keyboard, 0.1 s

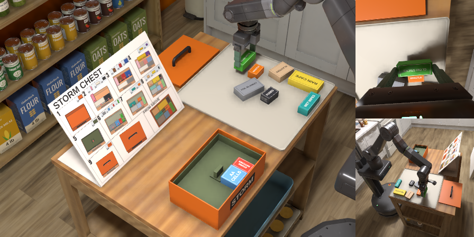R 198 1145 1435, 0 100 0, 60 0 80, 93. Camera 1215, -3 71 70, 100 4 0

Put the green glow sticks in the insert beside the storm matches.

> a1 r21 s8 q2 x6
